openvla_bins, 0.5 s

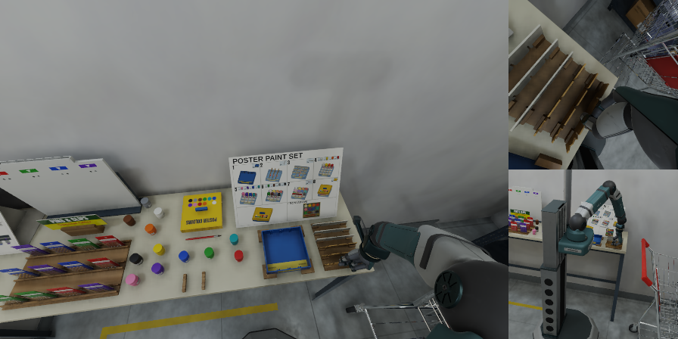R 305 337 743, -66 53 53, 75 51 42, 0, tips 34 51 117, 21 43 119, 5 40 64. Base. Head 83 52. Camera 825, 0 -62 -78

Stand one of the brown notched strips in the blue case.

128 122 122 128 128 128 0 128 128 128 128 128 128 128 128 128 128 128 128 128 128
